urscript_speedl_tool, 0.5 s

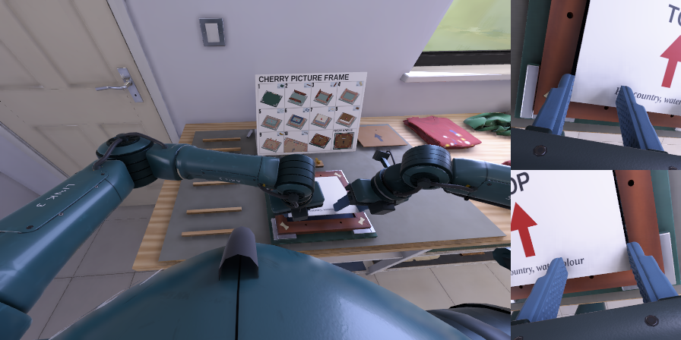R 259 418 240, -16 97 18, 99 16 5, 59. L 109 419 230, 20 96 21, 97 -22 9, 42. Base. Head -4 48. Camera 1322, 0 74 67, 100 0 0

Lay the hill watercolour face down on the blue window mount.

speedl(in_tool([-0.006, 0.002, 0.009, 0.02, 0.04, 0.00]), a=5) # right
rq_move(121) # right
speedl(in_tool([-0.004, 0.000, 0.009, 0.02, 0.04, 0.00]), a=5) # left
rq_move(159) # left
set_base([0.000, 0.000, 0.000])
set_head([0.00, 0.00])
